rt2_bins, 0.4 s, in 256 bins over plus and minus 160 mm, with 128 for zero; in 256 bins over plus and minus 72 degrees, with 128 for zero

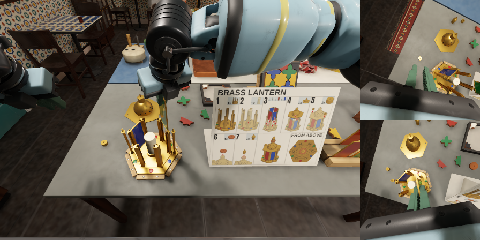R 503 51 283, 34 17 -92, 46 -89 0, 3. L 479 336 287, 42 7 -90, 20 -98 1, 16. Base. Head 0 47. Camera 173 1 555, 68 0 -73, 0 -100 0

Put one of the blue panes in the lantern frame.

0 133 137 127 128 128 130 255 128 128 128 128 128 128 217 128 128 128 128 128
